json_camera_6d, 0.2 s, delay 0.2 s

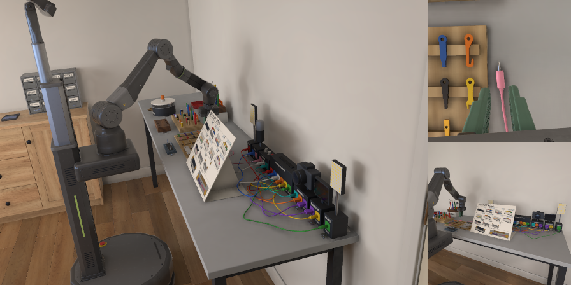R -38 -103 2296, -6 83 55, 94 -14 32, 21. Base. Camera 1619, -7 -93 -37
{"arm": {"position": [-0.038, -0.103, 2.296], "rotation": [-0.340, -0.537, 0.773, 0.939, -0.140, 0.315], "gripper": 0.021}, "base": [0.000, 0.000, 0.000]}

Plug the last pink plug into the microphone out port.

{"arm": {"position": [-0.044, -0.093, 2.304], "rotation": [-0.337, -0.540, 0.772, 0.940, -0.139, 0.313], "gripper": 0.021}, "base": [0.000, 0.000, 0.000]}
